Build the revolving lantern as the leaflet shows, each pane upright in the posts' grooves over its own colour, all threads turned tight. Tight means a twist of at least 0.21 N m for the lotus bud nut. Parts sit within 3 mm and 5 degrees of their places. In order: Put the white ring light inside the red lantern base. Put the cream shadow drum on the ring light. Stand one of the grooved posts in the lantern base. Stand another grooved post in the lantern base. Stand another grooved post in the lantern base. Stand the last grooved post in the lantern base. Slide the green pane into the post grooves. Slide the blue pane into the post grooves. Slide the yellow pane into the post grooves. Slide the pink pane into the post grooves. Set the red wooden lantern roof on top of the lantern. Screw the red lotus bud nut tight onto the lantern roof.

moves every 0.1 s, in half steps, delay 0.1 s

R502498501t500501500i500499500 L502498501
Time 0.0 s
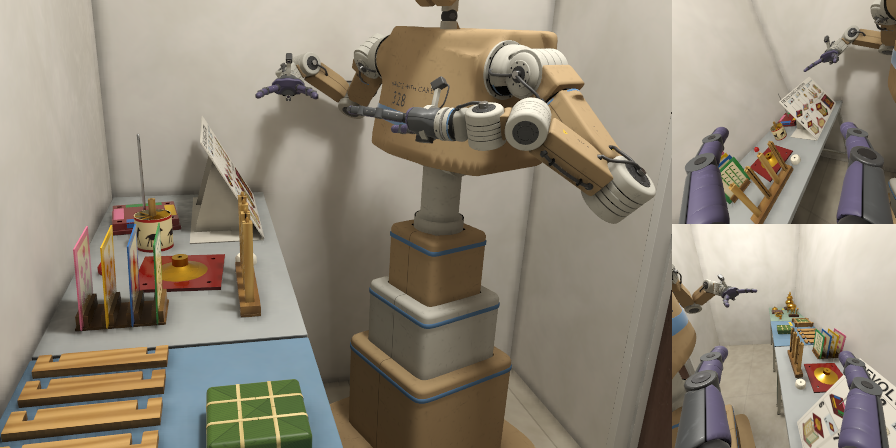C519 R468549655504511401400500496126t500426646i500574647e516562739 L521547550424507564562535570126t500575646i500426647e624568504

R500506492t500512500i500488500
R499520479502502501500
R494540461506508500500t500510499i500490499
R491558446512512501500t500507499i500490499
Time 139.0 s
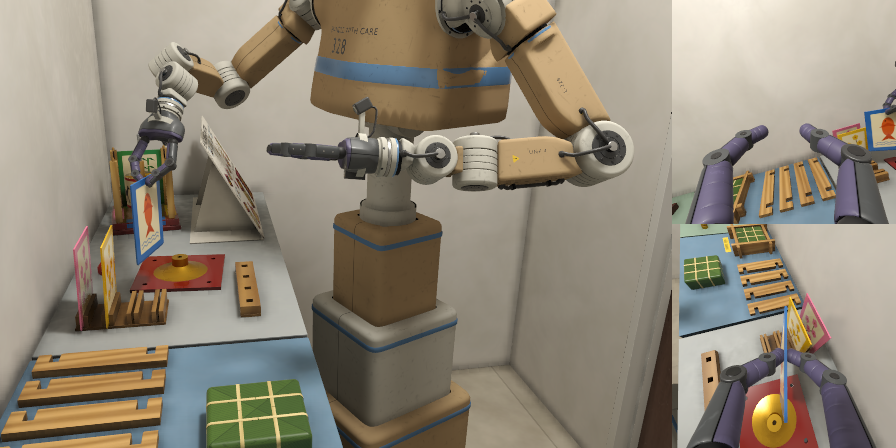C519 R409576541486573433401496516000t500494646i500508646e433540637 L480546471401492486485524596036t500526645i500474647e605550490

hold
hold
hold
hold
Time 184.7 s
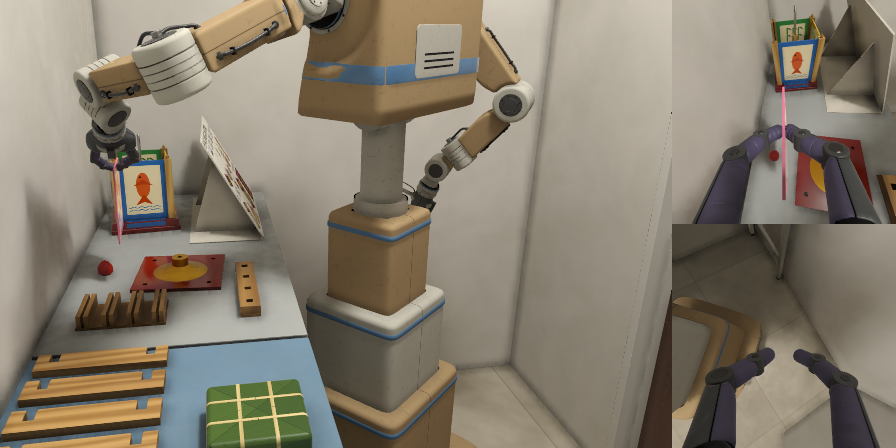C519 R554649673468591525538488592021t500481646i500519647e612547633 L384576565476565572596503529000t500507646i500493646e442517479

R501450501e484460468 L503448500e511488509
R501450501e484458471 L503448503e509486510
R503460500e480462475 L503456503e508486512
R500474500e477474478 L501470501e508494512
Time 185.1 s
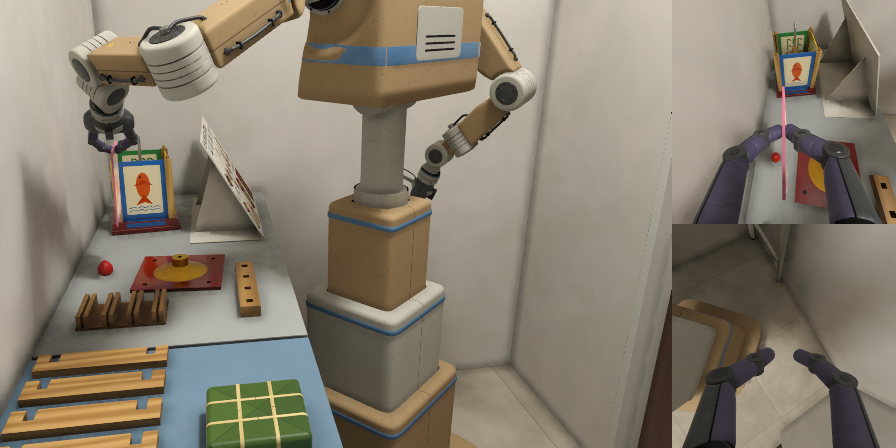C519 R554639673468591525538488592021t500481646i500519647e609539627 L384566565476565572596503529000t500507646i500493646e444516481

Re482490484 Le507506510
L503498500
hold
hold
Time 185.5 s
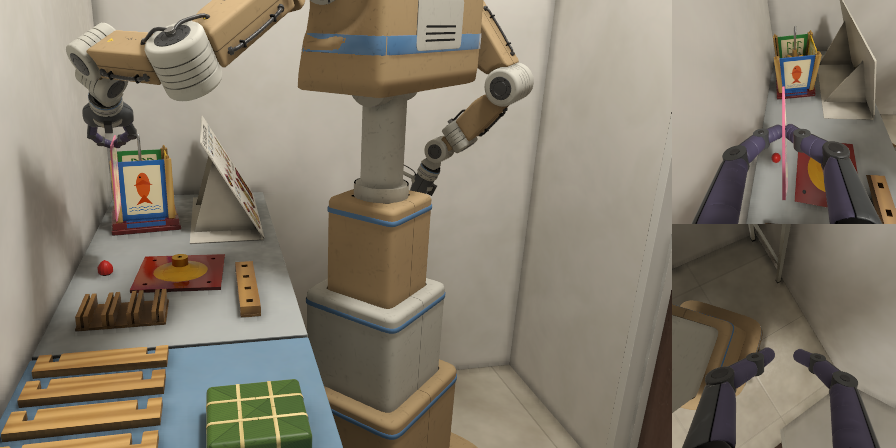C519 R553637672468591525538488592021t500481646i500519647e605536623 L384564565476565572596503529000t500507646i500493646e445516483

hold
B502498500
B509492500
B520482500
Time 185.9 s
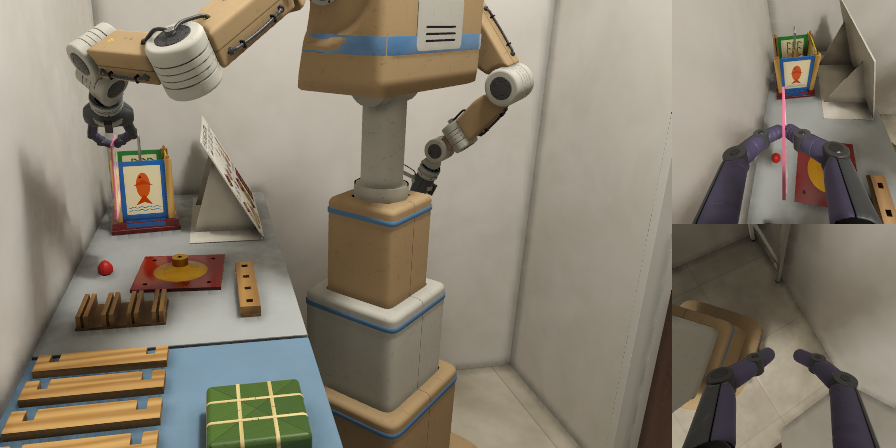C519 R553637673468591525538488592021t500481646i500519647e605536624 L384564566476565572596503529000t500507646i500493646e445515484

L500496508500500500500 B531472501
B538466501
L498498510 B542462501
B544460501
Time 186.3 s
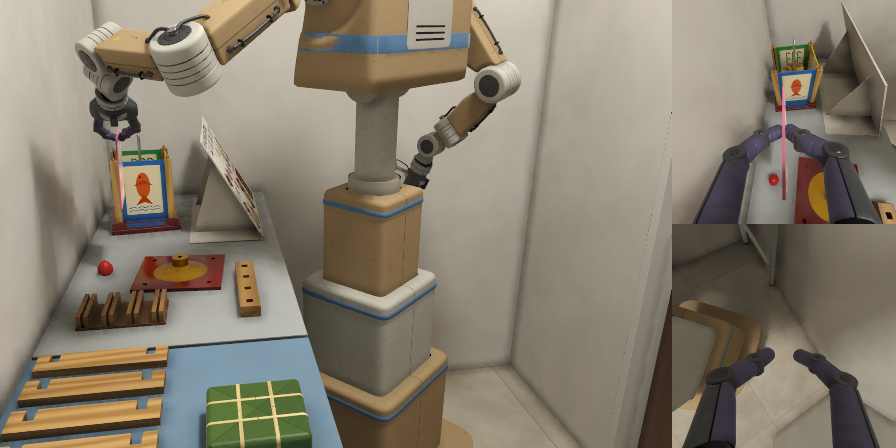C519 R550637692468591525538488592021t500481646i500519647e602536640 L380564584476565572596503529000t500507646i500493646e442516499

B543461501
B537467500
B529474500
B518484500
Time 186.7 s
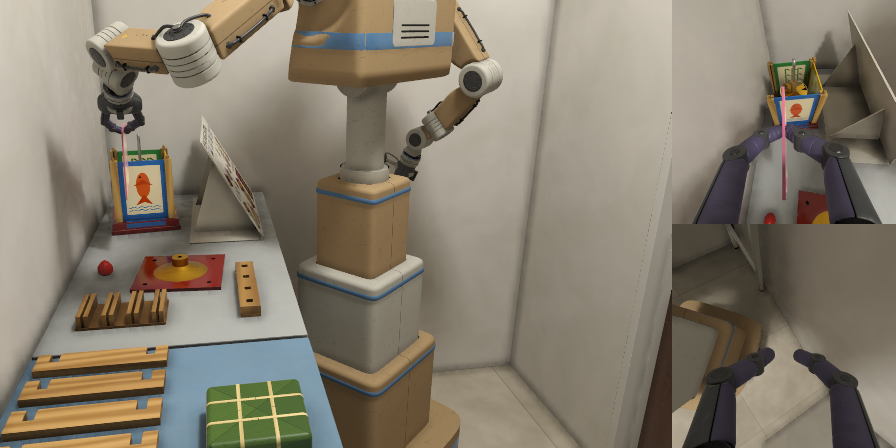C519 R544637715468591525537488592021t500481646i500519647e597536663 L376564607476565572596503529000t500507646i500493646e438516522

B508493500
hold
R502496496
hold
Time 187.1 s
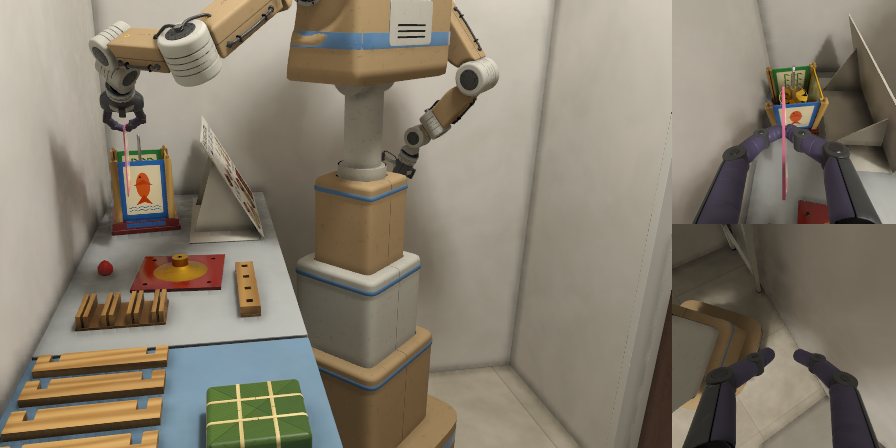C519 R544637718468591525537488592021t500481646i500519647e596535669 L375564610476564572596503529000t500507646i500493646e437515528

hold
hold
hold
hold
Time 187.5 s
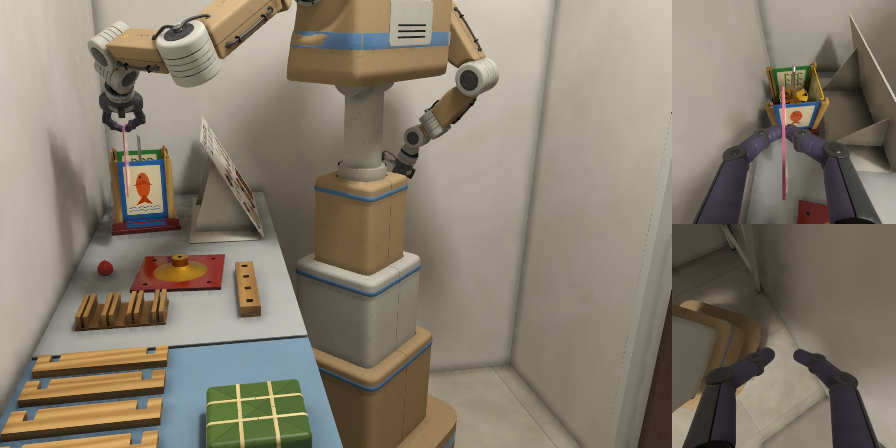C519 R544637718468591525537488592021t500481646i500519647e596536669 L375564611476565572596503529000t500507646i500493646e436516528

L501494501
L498486507
L495472515
L490454525
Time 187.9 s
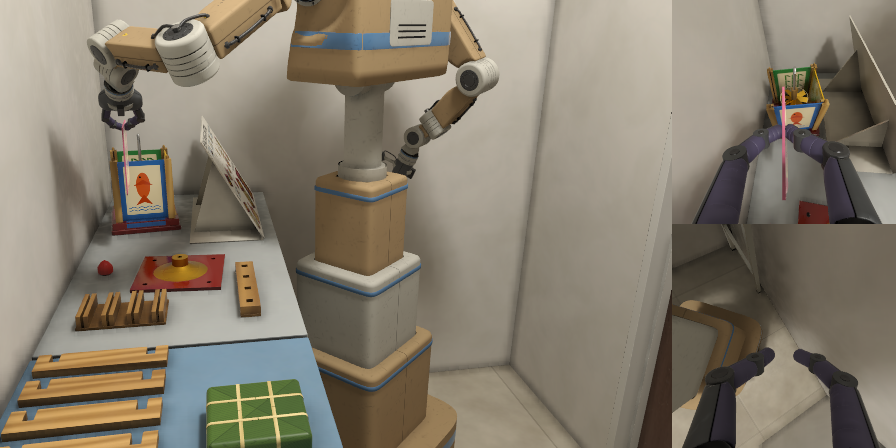C519 R544637718468591525537488592021t500481646i500519647e596536669 L374562611476564572596503529000t500507646i500493646e436515529

L483436535500498500500
L475422544500496500500
L472414555
L463416566500496500500
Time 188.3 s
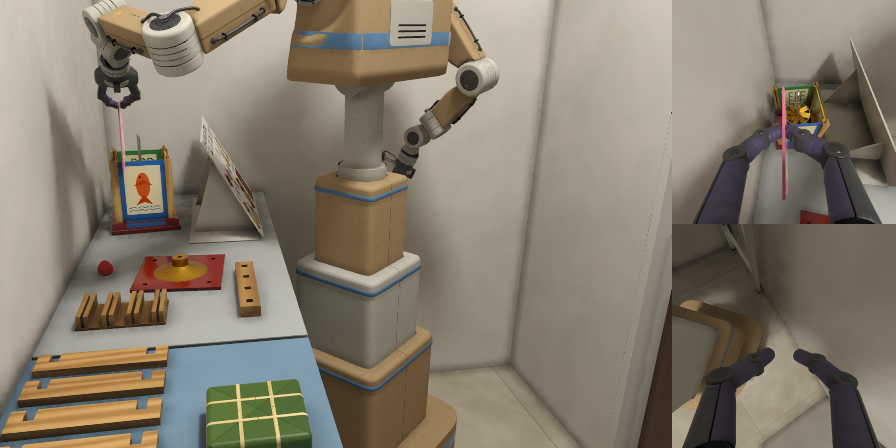C519 R544637718468591525537488592021t500481646i500519647e596536669 L370549619474564572595503531000t500507646i500493646e428512532

L460426575
L455442582500496500500
L454460586
L458486579501496501500
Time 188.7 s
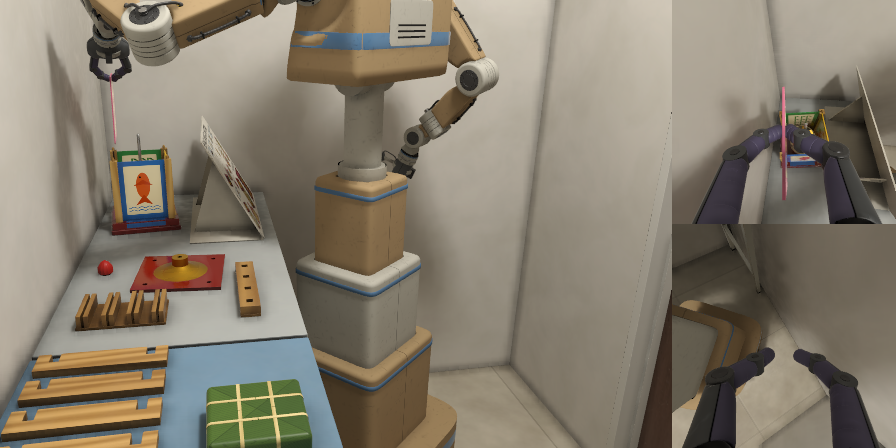C519 R544637718468591525537488592021t500481646i500519647e596536669 L360536635473565571594502534000t500507646i500493646e415508547

L466508566
L477526546
L486534529501498501500
L492538515
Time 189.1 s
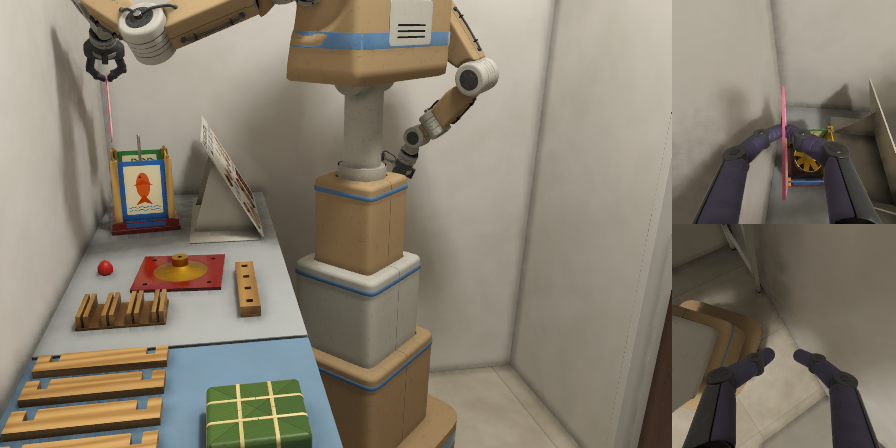C519 R544637718468591525537488592021t500481646i500519647e596536669 L353540648472565571594502535000t500507646i500493646e409509562

L497538508
L501532504
L503520500
L504512499
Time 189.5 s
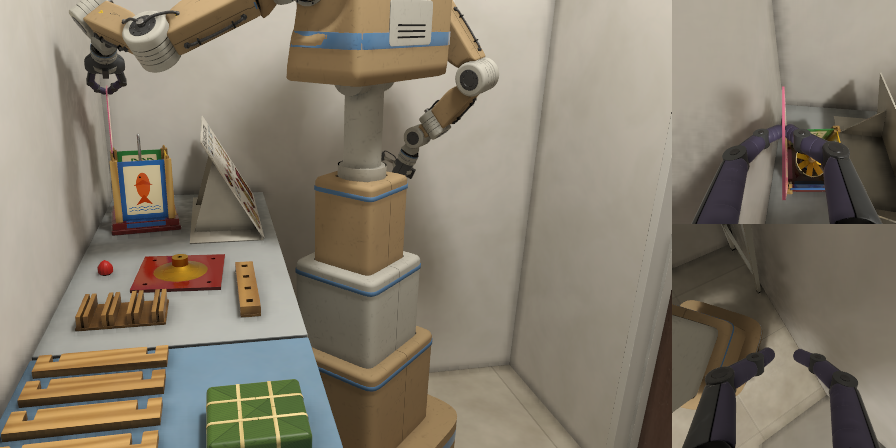C519 R544637718468591525537488592021t500481646i500519647e596536669 L352548649472564571594502535000t500507646i500493646e410512564

L503506500
hold
hold
hold
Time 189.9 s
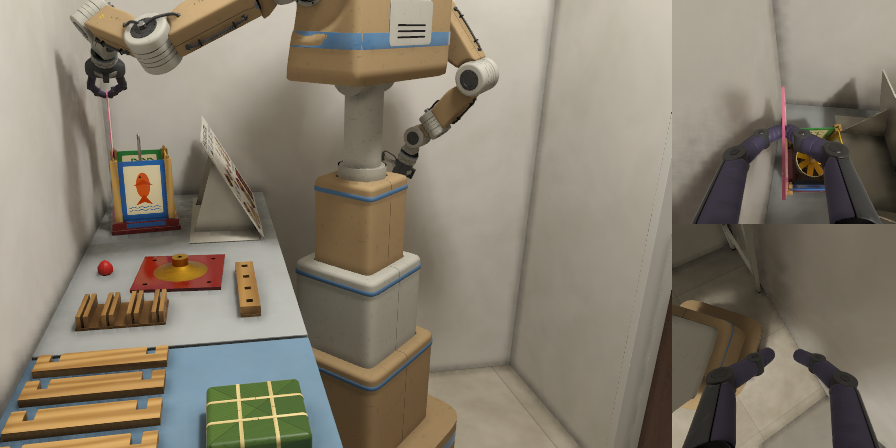C519 R544637718468591525537488592021t500481646i500519647e596536669 L352549649471564571593503535000t500507646i500493646e411513564

hold
hold
L504496499
hold
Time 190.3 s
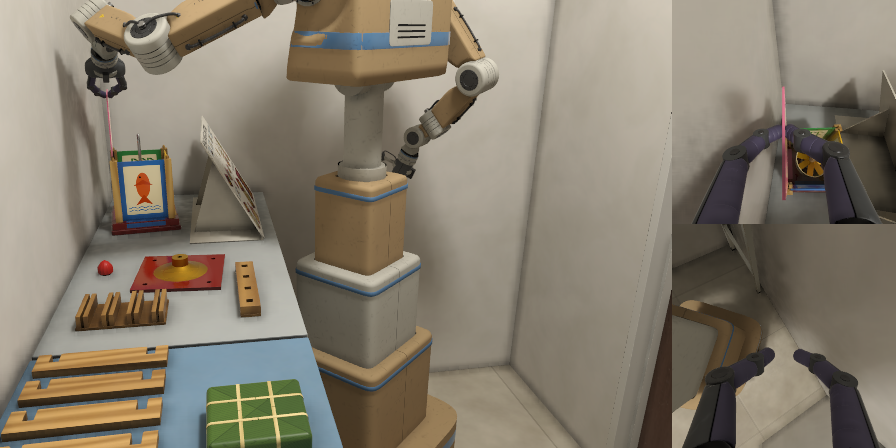C519 R544637718468591525537488592021t500481646i500519647e596536669 L352549649471564571593503535000t500507646i500493646e411513564

Li500522488
hold
hold
hold
hold
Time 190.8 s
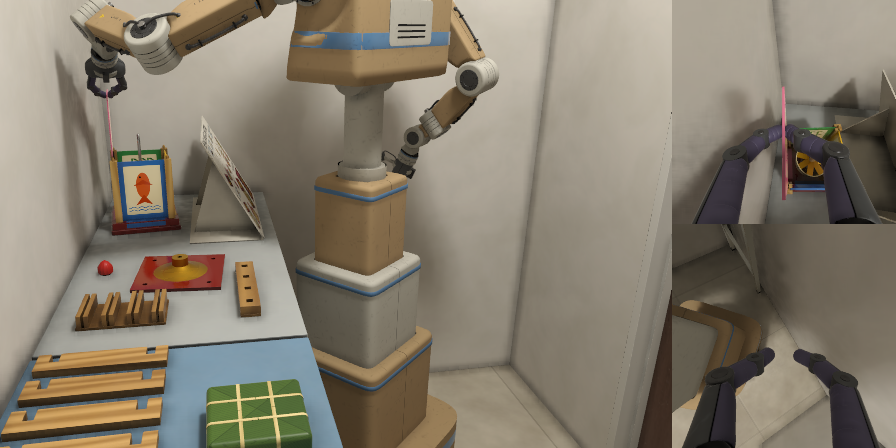C519 R544637718468591525537488592021t500481646i500519647e596536669 L352549649471564571593503535000t500507645i500493646e411513564

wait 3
L504498502
L507502502
hold
L504500502
L503502500
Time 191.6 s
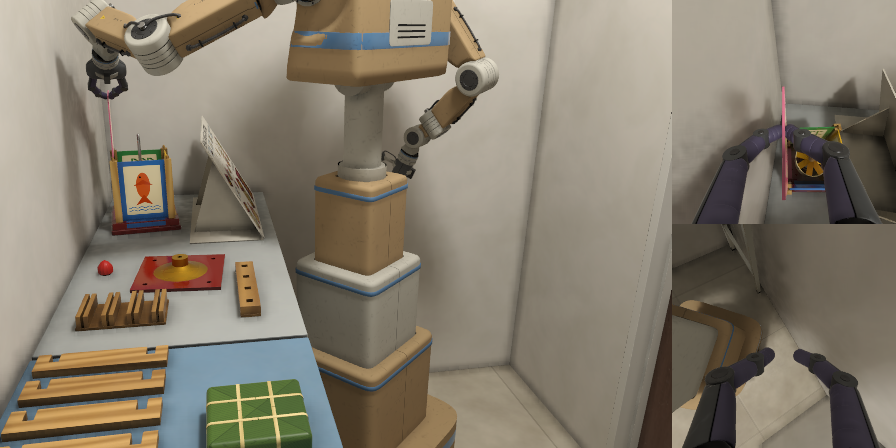C519 R544637718468591525537488592021t500481646i500519647e596536669 L353550649471564571593503535000t500507645i500493646e411514563

L503506500
L503508500
L503510500
hold
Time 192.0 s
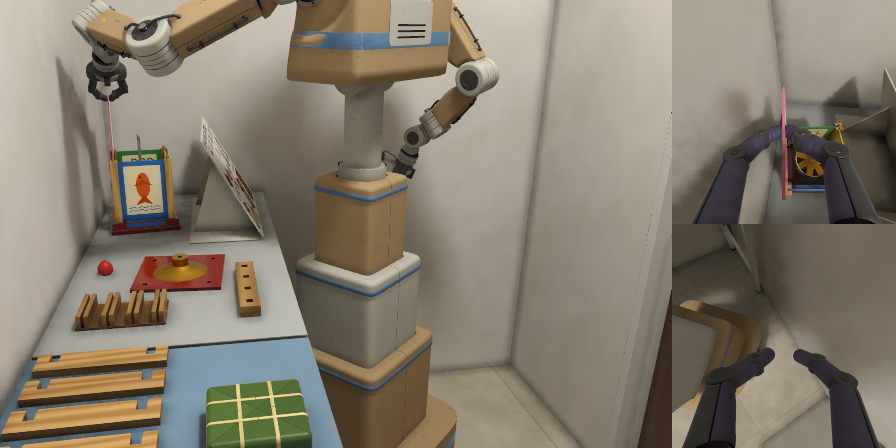C519 R544637718468591525537488592021t500481646i500519647e596536669 L352552649471564571593503535000t500507645i500493646e412515564

hold
hold
L503512500
L501528499
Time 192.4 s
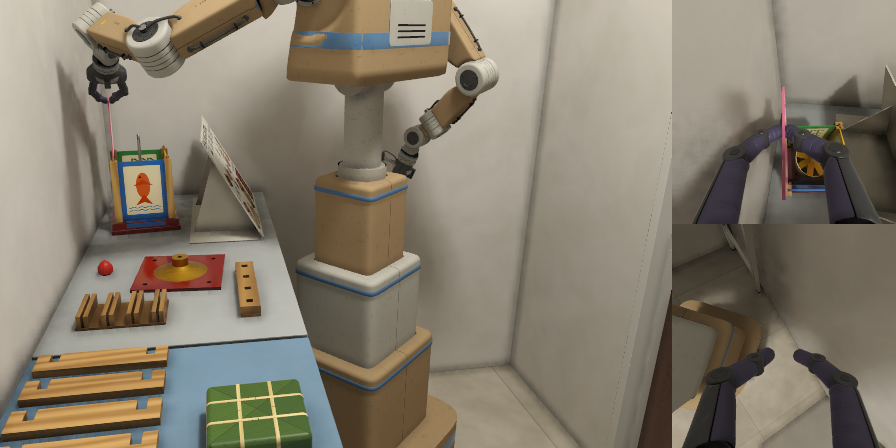C519 R544637718468591525537488592021t500481646i500519647e596536669 L352553649471564571593503535000t500507645i500493646e412515564

L500544500501498499500
L501558499
L501564499501500499500
L501566499
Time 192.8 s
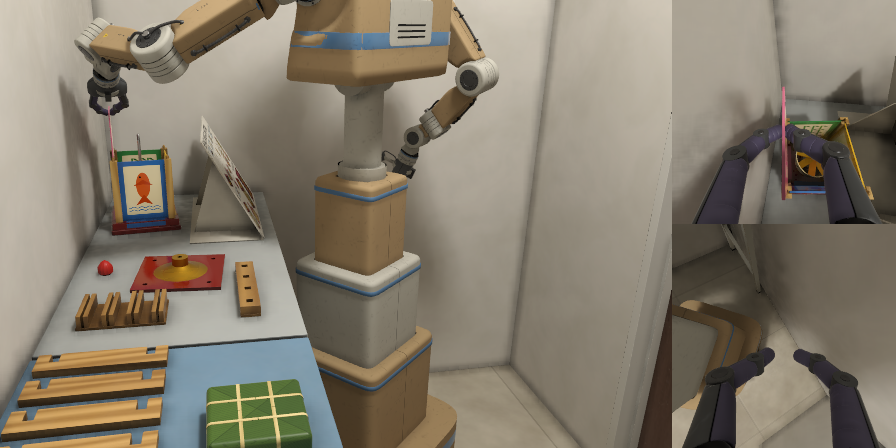C519 R544637718468591525537488592021t500481646i500519647e596536669 L352562649471564571593502536000t500507645i500493646e414518565

L503564500
L504564502
L503566500
L501562499
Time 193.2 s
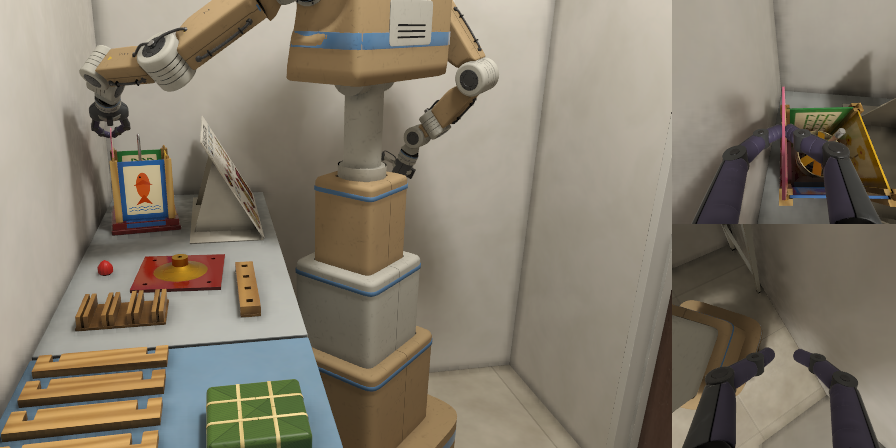C519 R544637718468591525537488592021t500481646i500519647e596536669 L352577649472564572593501535000t500507645i500493646e416523568

L503552500
L503542500
L503528500
L503516500
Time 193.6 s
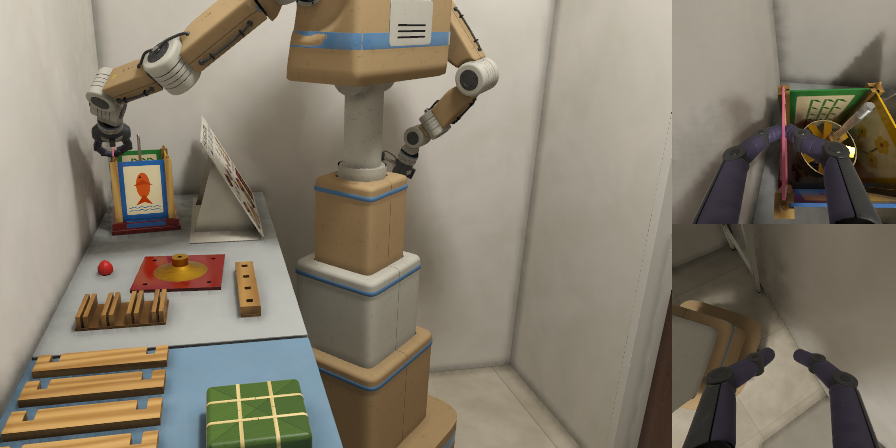C519 R544637718468591525537488592021t500481646i500519647e596536669 L352590649472564572593501536000t500507645i500493646e417525574

L503504500
hold
hold
Lt500488494i500517492
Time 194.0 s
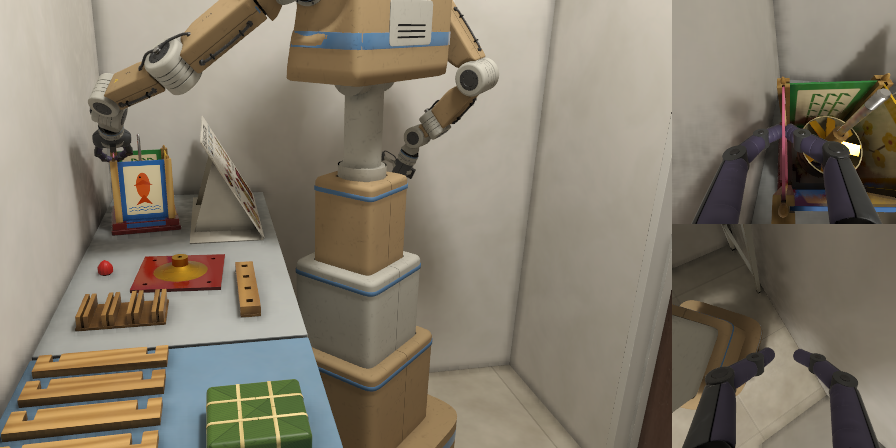C519 R544637718468591525537488592021t500481646i500519647e596536669 L352592649472564571593501536000t500507645i500493646e417525576

Lt500496498i500506498
Lt500501500i500499500
Lt500503500i500497500
Lt500505500i500495500
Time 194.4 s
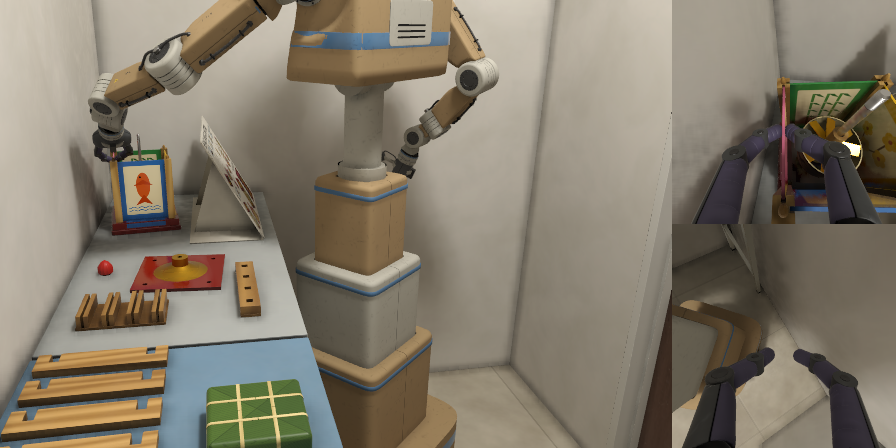C519 R544637718468591525537488592021t500481646i500519647e596536669 L352592649472564571593501536001t500509646i500492647e417525576

Lt500517500i500483499
Lt500526500i500474499
Li500478500
hold
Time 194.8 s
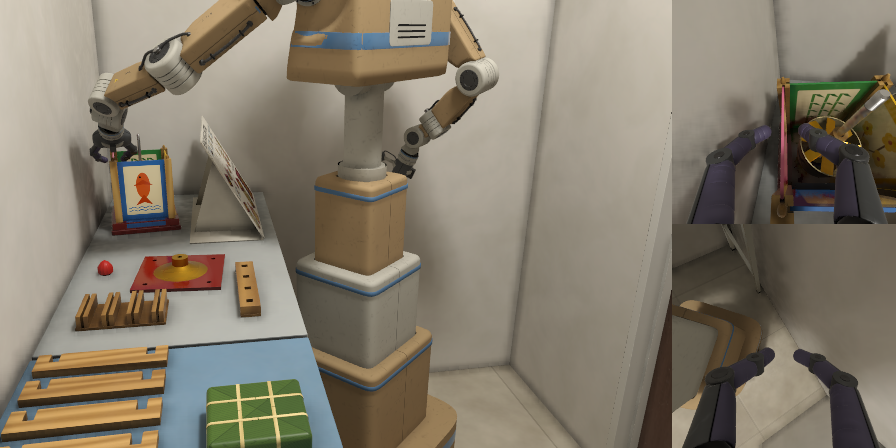C519 R544637718468591525537488592021t500481646i500519647e596536669 L352592649472564571593501536040t500530646i500473646e417525576

hold
hold
hold
L503494497
L506478492
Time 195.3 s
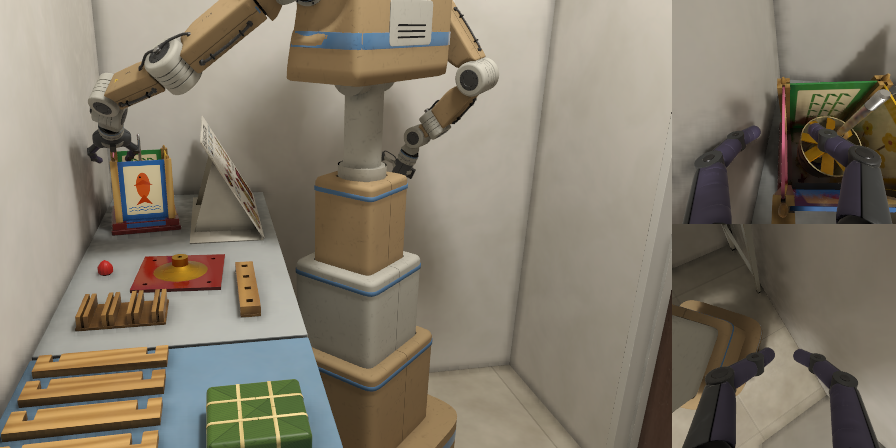C519 R544637718468591525537488592021t500481646i500519647e596536669 L352592649472564571593501536055t500536646i500464647e417525576

L512460481
L524444461
L536438445500498500500e524496405
L551454429500496500500
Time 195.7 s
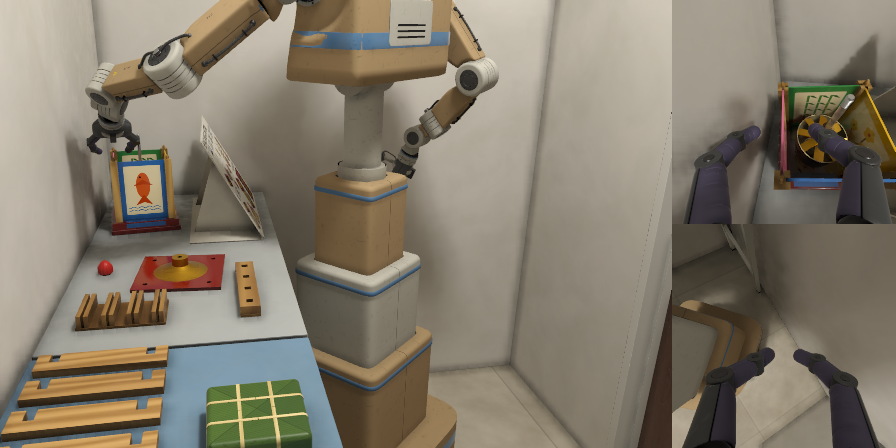C519 R544637718468591525537488592021t500481646i500519647e596536669 L355584643471564571593501536055t500536646i500464647e419526566

L562476416500496500500
L568496411501496499500
L570508414
L569516415501496499500
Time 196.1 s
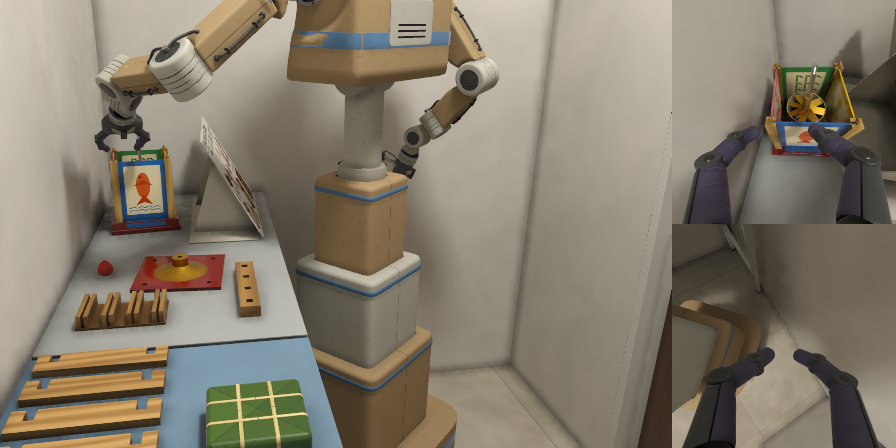C519 R544637718468591525537488592021t500481646i500519647e596536669 L368580626469565570592501540055t500536646i500464647e429524544

L570522414
L569528415501496501500e563468429
L569532415501496501500e565470438
L566534418500494500500e564476452
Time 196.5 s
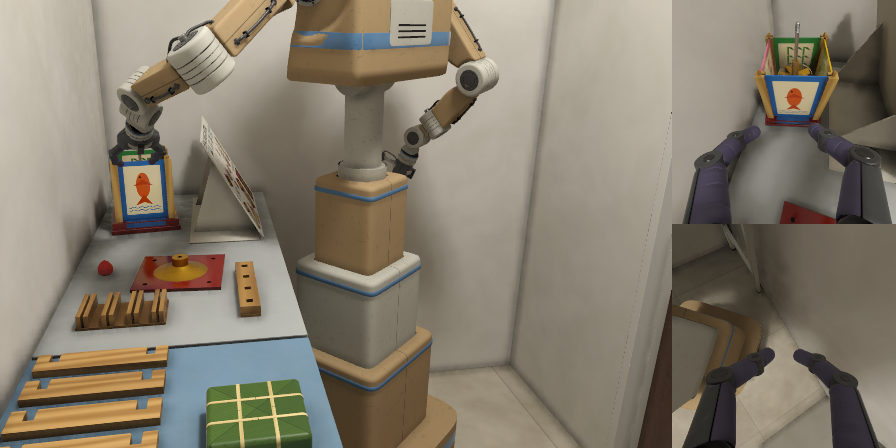C519 R544637718468591525537488592021t500481646i500519647e596536669 L382585607467564569591501542055t500536646i500464647e442518527

L567540420500494500500
L566542421500494500500
L565546419
L566548421500496500500
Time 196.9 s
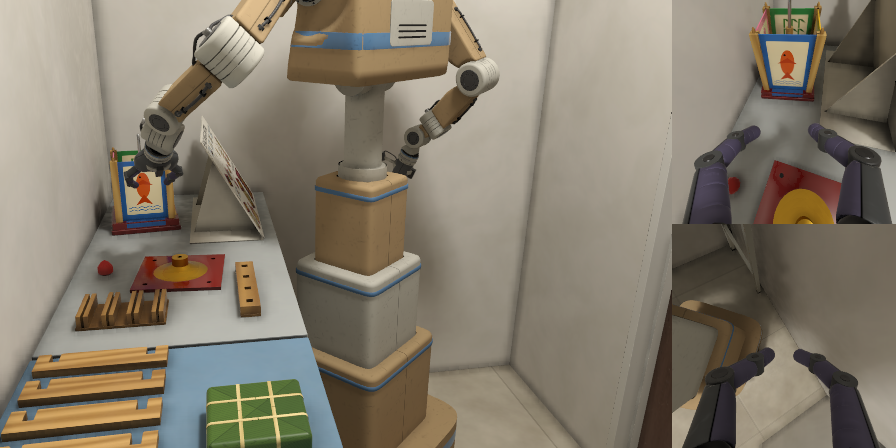C519 R544637718468591525537488592021t500481646i500519647e596536669 L396594590465564568589500546055t500536646i500464647e456514518

L563550424500494500500
L563556426
L561560431499496499500
L555566436500496500500
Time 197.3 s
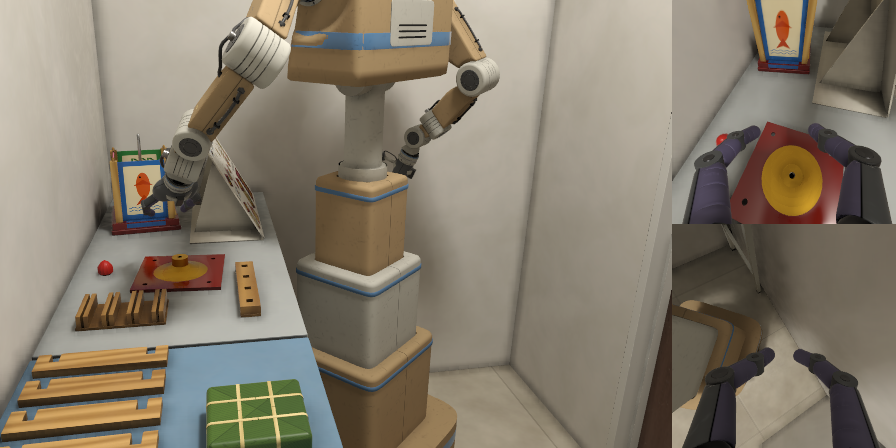C519 R544637718468591525537488592021t500481646i500519647e596536669 L409606573463564567588500548055t500536646i500464647e467514516

L548568448500496500500
L530560470
L510544493497498500500
L501528501
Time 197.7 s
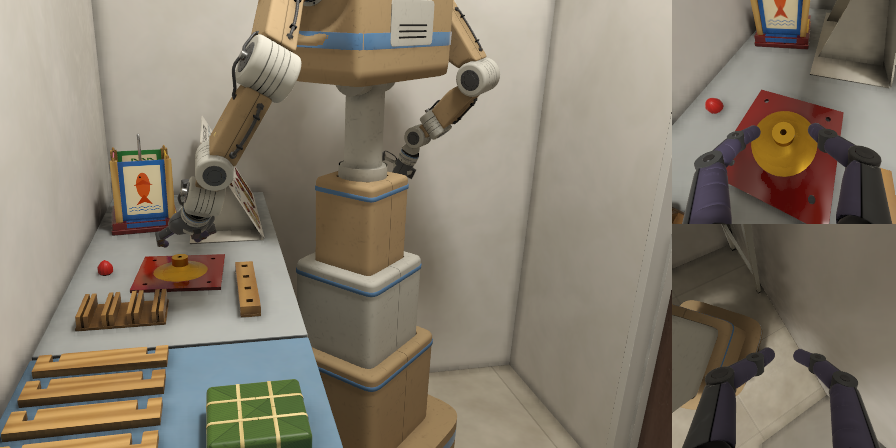C519 R544637718468591525537488592021t500481646i500519647e596536669 L418619564461564567587500550055t500536646i500464647e472521520

L500512503
L500502503
hold
hold
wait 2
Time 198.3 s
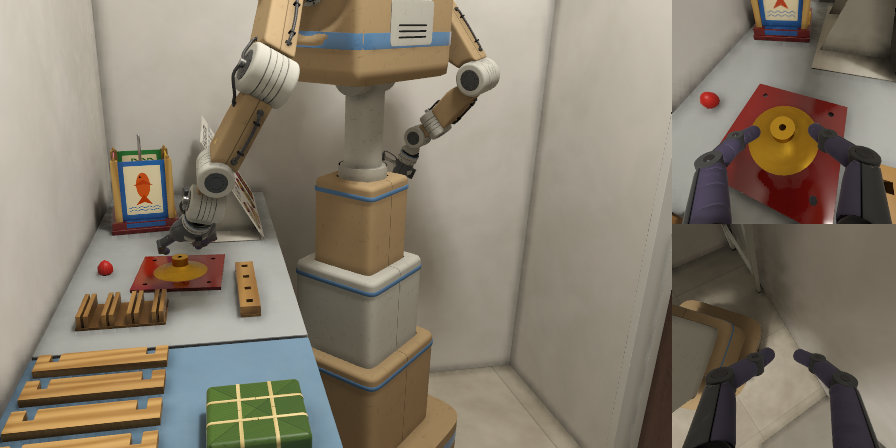C519 R544637718468591525537488592021t500481646i500519647e596536669 L418622564461564566586501550055t500536646i500464647e471524522

L498498504
L497500503
hold
L500498503
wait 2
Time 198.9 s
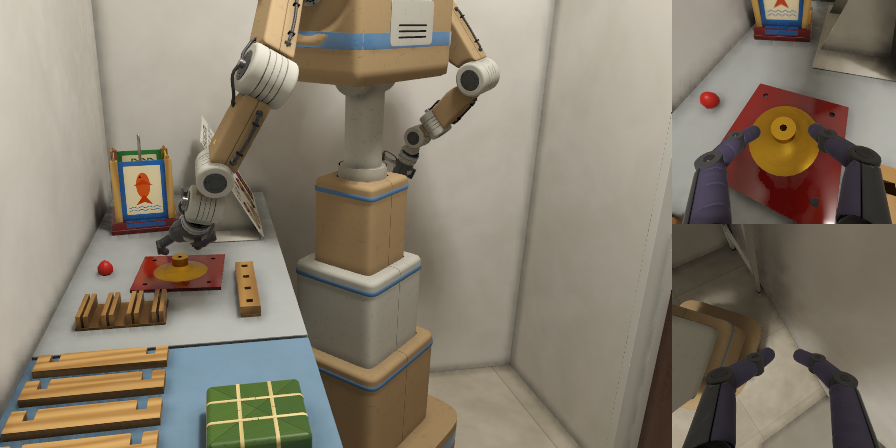C519 R544637718468591525537488592021t500481646i500519647e596536669 L417622564461564566586501550055t500536646i500464647e470524522

L497506506t500498500i500504500
L494516511t500492499i500512498
L491524514t500497500i500505499
L491526514t500490498i500513497
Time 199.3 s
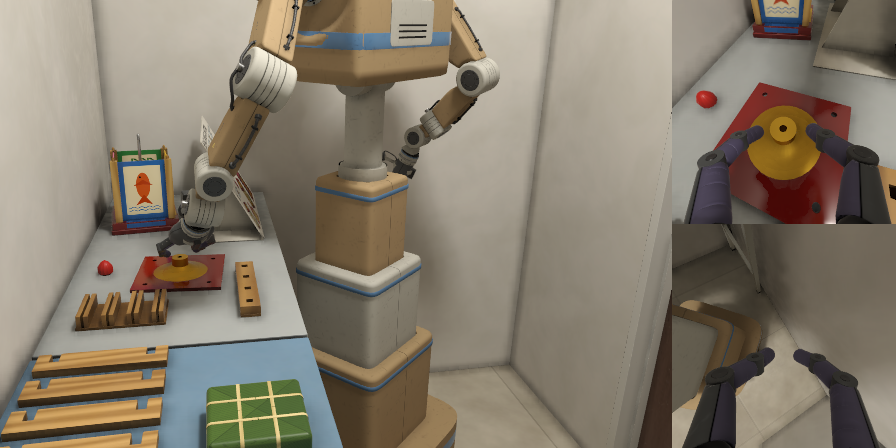C519 R544637718468591525537488592021t500481646i500519647e596536669 L416625565461564566586500551044t500532645i500471646e469526524

L492524512t500502501i500496501
L495518510t500503501
Li500492502
L500500503
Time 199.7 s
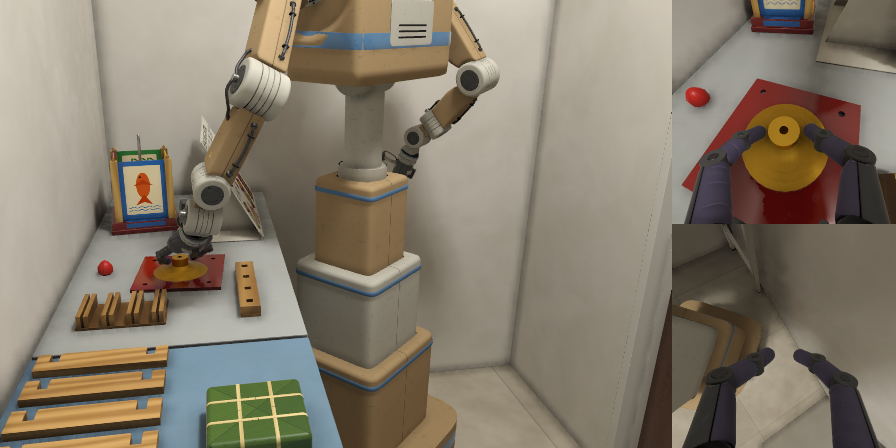C519 R544637718468591525537488592021t500481646i500519647e596536669 L415630567461564566586500550046t500532646i500470646e466531529

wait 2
Lt500495500i500505500
hold
L501498501501500499500t500495500i500505500
Lt500495500i500506500
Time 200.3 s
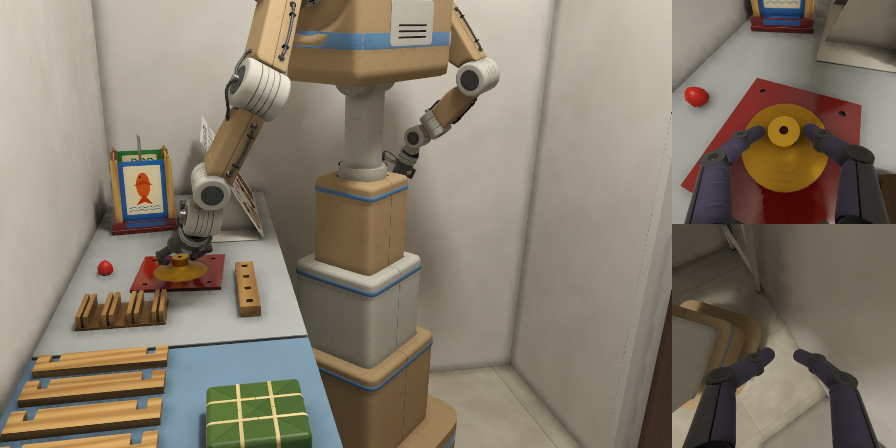C519 R544637718468591525537488592021t500481646i500519647e596536669 L415630567461564566586501550042t500529646i500471647e466531529

Lt500495500i500506500
Lt500495500i500506500
Lt500495500i500502500
Lt500497499i500505498
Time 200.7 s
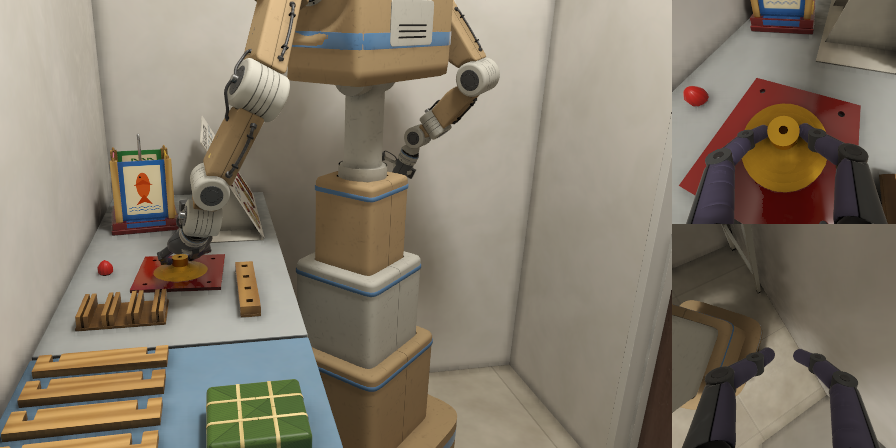C519 R544637718468591525537488592021t500481646i500519647e596536669 L415630567461564566586500550031t500524646i500476647e466531529

Lt500491497i500515495
Lt500485494i500524490
L500488503t500483493i500527489
L500470503t500483493
L496446504
L492420510500498500500e521442449
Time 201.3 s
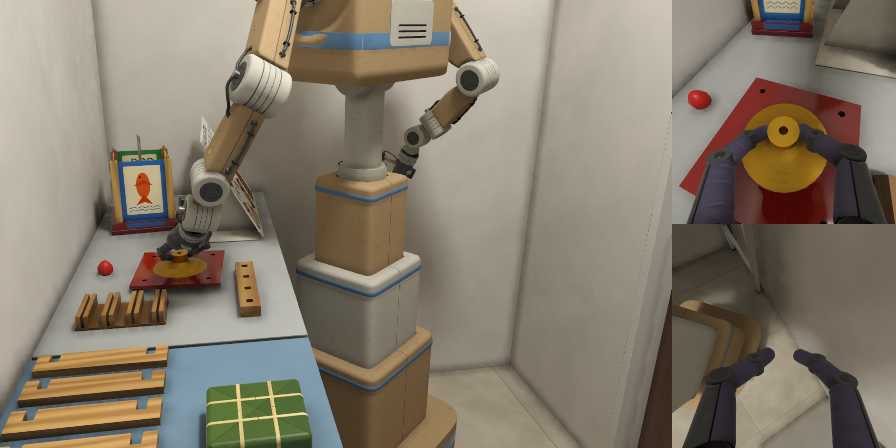C519 R544637718468591525537488592021t500481646i500519647e596536669 L415626567462564566586500551027t500522645i500478646e467529527

L484402518500496500500e517432447
L475398529
L463398539501496501500
L455404549501496501500
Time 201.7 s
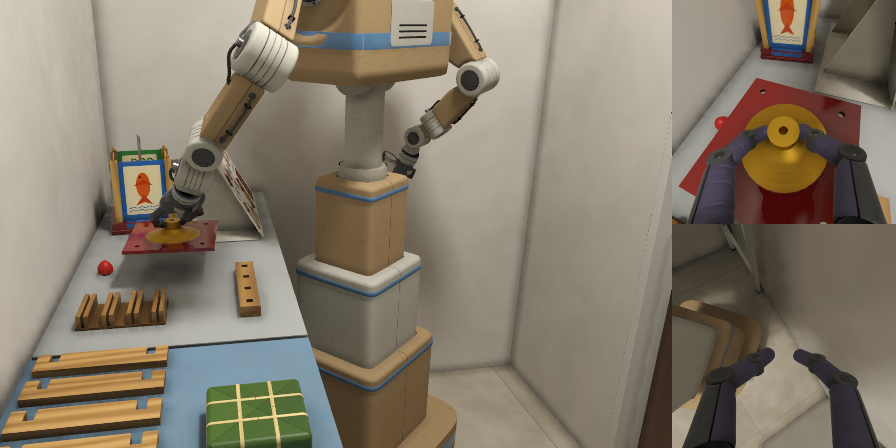C519 R544637718468591525537488592021t500481646i500519647e596536669 L410607571460565565585500553027t500522645i500478646e471516517

L449410554501496501500
L446418560501496501500
L445422567501494501500
L444428570501494501500e452492503
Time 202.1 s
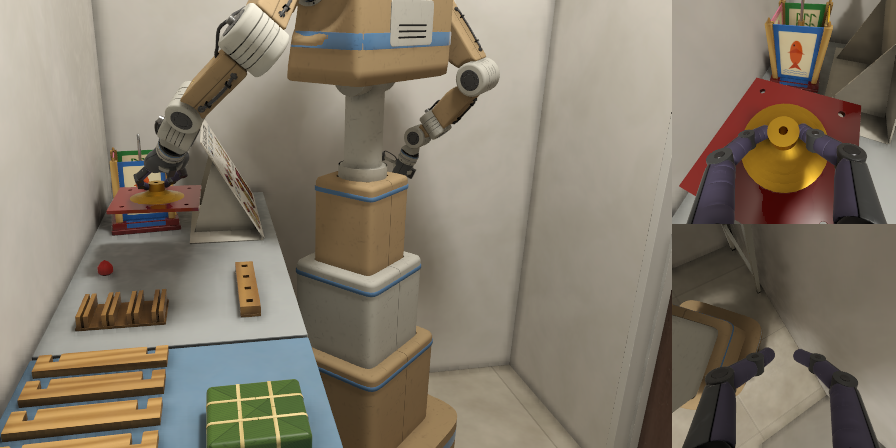C519 R544637718468591525537488592021t500481646i500519647e596536669 L399589582458565563583500556027t500522645i500478646e467509513

L444430575500494500500
L447434578500494500500
L448440583501494501500
L452444587503496500500
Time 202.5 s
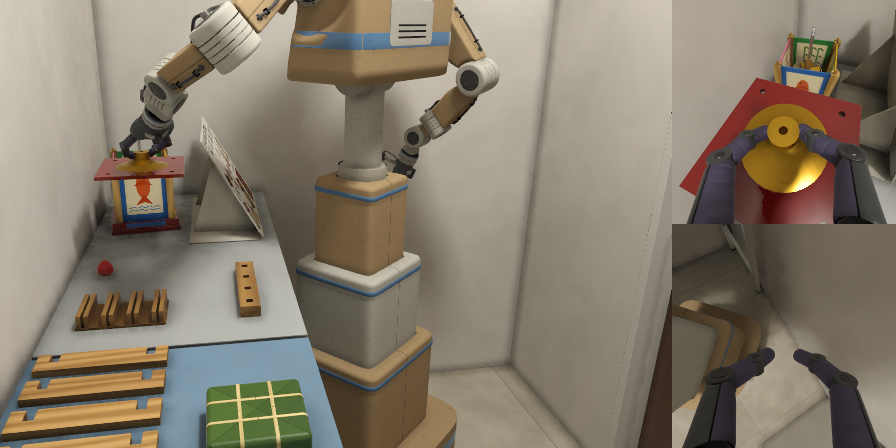C519 R544637718468591525537488592021t500481646i500519647e596536669 L387575598454565561580500560027t500522645i500478646e455508515

L453446591500496500500
L456450591500494500500
L460454596500494500500
L466458602501496501500
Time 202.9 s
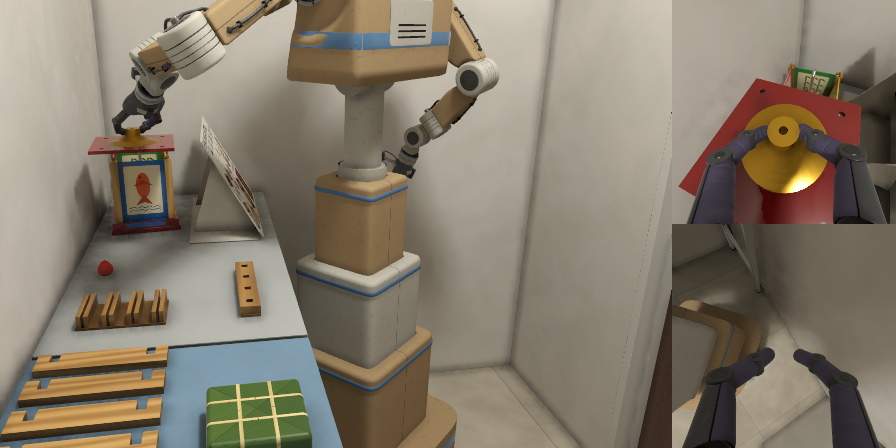C519 R544637718468591525537488592021t500481646i500519647e596536669 L377565617452565559578500563027t500522645i500478646e439512524

L470460603501496501500
L472464609501496501500
L477472602501496501500
L483482591
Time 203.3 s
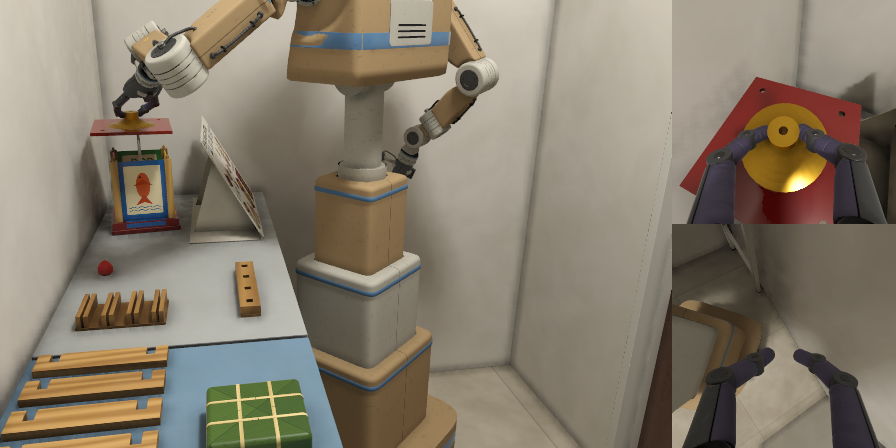C519 R544637718468591525537488592021t500481646i500519647e596536669 L370559639450564558576500566027t500522645i500478646e427522544

L491492573500498500500e489532583
L495500554e505534568
L498508534501498501500e516532545
L499518520e520526525
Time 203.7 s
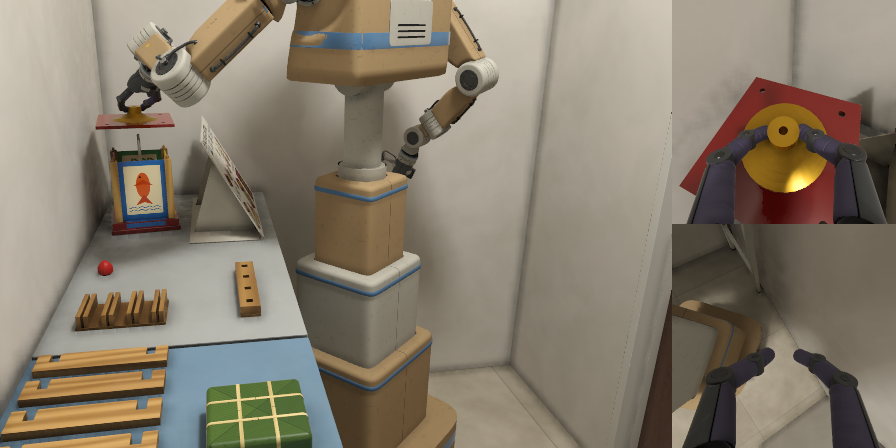C519 R544637718468591525537488592021t500481646i500519647e596536669 L368559654449565557575500567027t500522645i500478646e423529562

L501524507
L501520501
L503514500
L503508500
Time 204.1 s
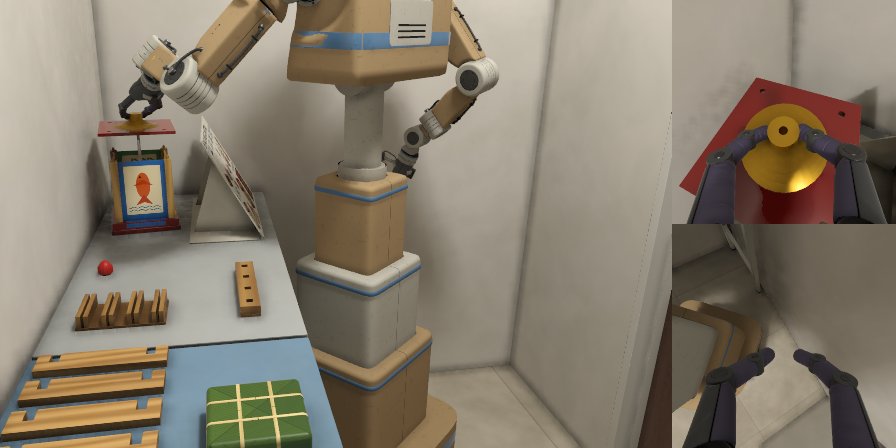C519 R544637718468591525537488592021t500481646i500519647e596536669 L367564656449564557574500567027t500522645i500478646e427533565

hold
L503498497
hold
hold
